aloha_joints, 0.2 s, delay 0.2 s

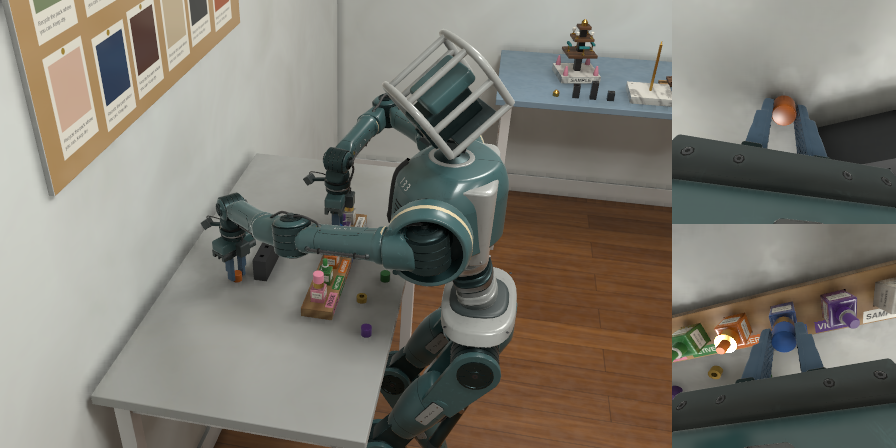R joints 85 55 -94 132 -98 86 77, 329 -183 98, 0 0 -100, 0 -100 0, 26. L joints 81 -7 -102 38 -87 77 -164, 570 -22 21, 1 0 -100, -50 -87 -1, 26. Torso joints 391. Base. Camera -51 1496 1208, 19 -82 -54, -98 -22 0
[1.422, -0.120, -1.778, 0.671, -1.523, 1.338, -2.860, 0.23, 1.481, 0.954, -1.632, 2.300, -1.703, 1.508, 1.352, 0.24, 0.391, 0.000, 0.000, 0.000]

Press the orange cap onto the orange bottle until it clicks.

[1.423, -0.119, -1.777, 0.671, -1.522, 1.339, -2.860, 0.00, 1.504, 0.953, -1.653, 2.300, -1.687, 1.500, 1.353, 0.33, 0.390, 0.000, 0.000, 0.000]
